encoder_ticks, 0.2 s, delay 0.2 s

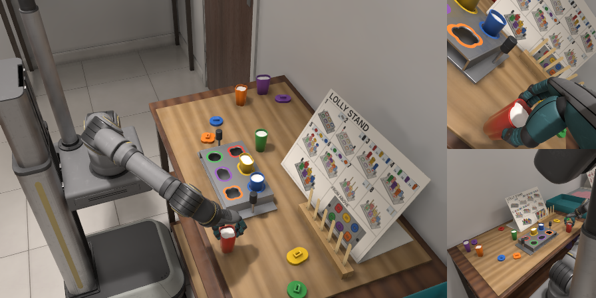R joints 99 51 48 61 -1 63 -67, 306 -485 81, 0 0 -100, 100 -3 0, 34, tips 13 15 104, 20 62 105, 6 61 106. Torso joints 422. Base. Camera 49 -1163 1046, 25 70 -67, 94 -34 0
3171,2630,2589,2740,2031,2764,1286,34,13,15,104,20,62,105,6,61,106,422,0,0,2048

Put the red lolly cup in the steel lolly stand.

3282,2471,2661,2940,2097,2727,1300,19,14,30,101,19,54,103,5,53,103,423,0,0,2048
